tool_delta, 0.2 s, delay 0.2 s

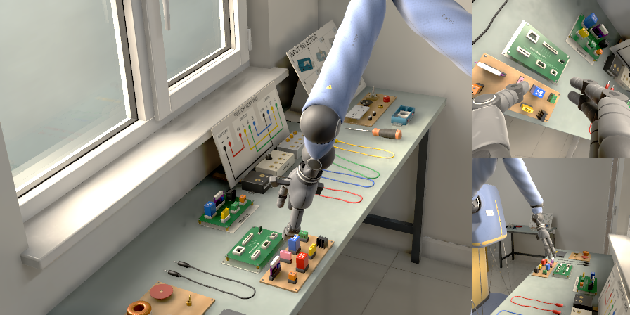R 77 998 1576, -27 88 39, 5 -39 92, 74, tips 0 -53 177, 15 44 178, -15 44 178. Camera 1110, -3 46 89, 100 6 0

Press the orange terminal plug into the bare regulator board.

R498467487512494482463t500519500i500480500m500480500
